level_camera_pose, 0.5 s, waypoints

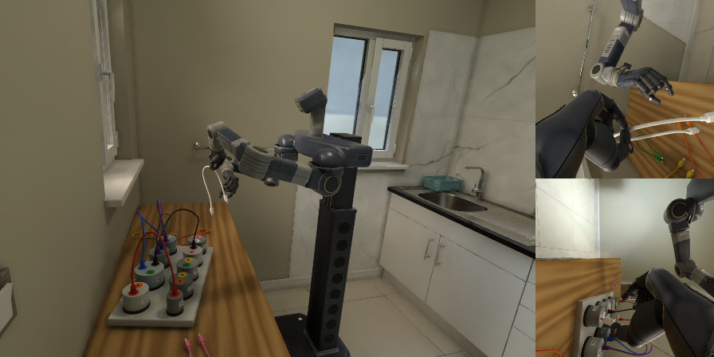R -185 480 1411, -37 64 -68, 78 -18 -60, 24, tips 15 20 124, 15 74 126, 7 44 74, -10 40 66, -21 39 60. L -230 330 1328, -43 89 14, -32 0 -95, 0, tips 17 -39 108, 19 -54 109, 7 -45 62, -10 -43 56, -22 -42 51. Base. Camera 1504, 2 26 97, 100 -6 0
R454620603463564432578482440024t500500500i500500500m500500500r500500500l500500500 L443582582457589514468500405000t500500500i500500500m500500500r500500500l500500500 B500500500

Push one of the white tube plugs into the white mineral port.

R451618605464565434576479438024i499500500l501500499 L441583588457589515467500406000t502485491i503514491m500499500
